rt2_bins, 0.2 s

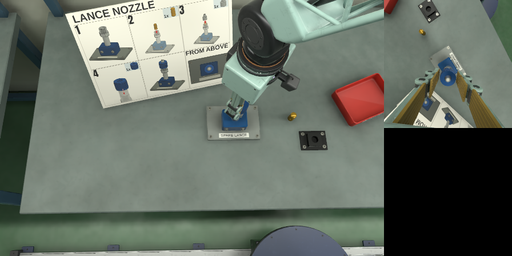R 564 338 164, 0 0 -100, -75 66 0, 50. Camera 276 473 894, 30 -1 -96, -3 -100 0

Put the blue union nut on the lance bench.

0 128 128 128 128 128 66 183
